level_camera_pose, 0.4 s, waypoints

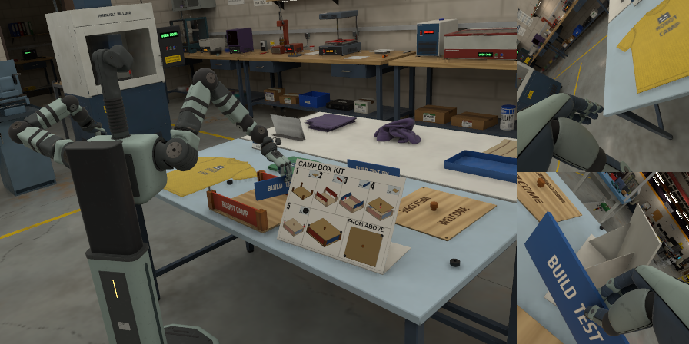R 41 644 1663, 10 99 -6, 61 -11 -78, 0, tips 16 32 103, 20 46 106, 5 42 104, -8 37 46. L -778 552 2062, 0 100 -1, -23 -1 -97, 81, tips 13 10 103, 18 -89 104, 3 -89 105, -11 -90 102. Base. Camera 1613, -3 34 94, 99 10 0
R510661666510599494561489422000t500500500i500500500m500500500r500500500 L305638765500600499477499403081t500500500i500500500m500500500r500500500 B500500500

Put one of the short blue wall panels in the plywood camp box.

R510664666510599494561489422000t499529485i497483492m499486490
